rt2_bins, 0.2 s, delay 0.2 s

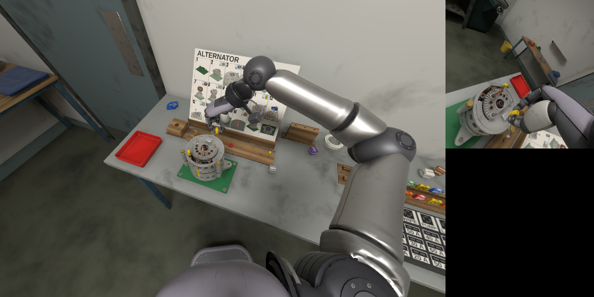R 459 -24 246, 1 0 -100, 18 98 0, 1, tips 13 30 104, 13 49 105, 5 38 52, -9 36 48. Base. Head -6 54. Camera 123 -9 614, 58 -6 -81, -10 -100 0

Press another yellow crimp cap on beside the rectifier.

0 123 146 106 128 128 128 255 128 128 128 128 128 128 128 128 128 128 128 128 128 128 128 128 128
